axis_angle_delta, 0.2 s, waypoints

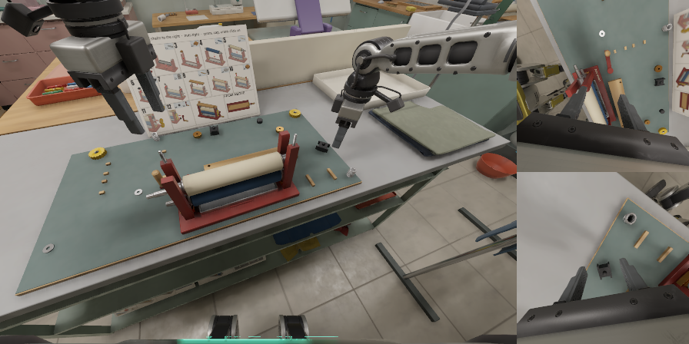R 543 -236 961, 0 0 -100, -89 46 0, 59. L 403 195 1124, 1 0 -100, 98 -18 1, 57. Base. Head 0 50. Camera 117 0 1310, 64 0 -77, 0 -100 0

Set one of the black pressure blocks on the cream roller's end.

right position: 0.3 0.2 -0.3; rotation: -0.22 -0.36 -0.91 0.9
left position: 1.6 13.2 -0.6; rotation: 0.01 0.01 -1.00 24.0
base: 0.0 0.0 0.0
head: -0.5 0.0
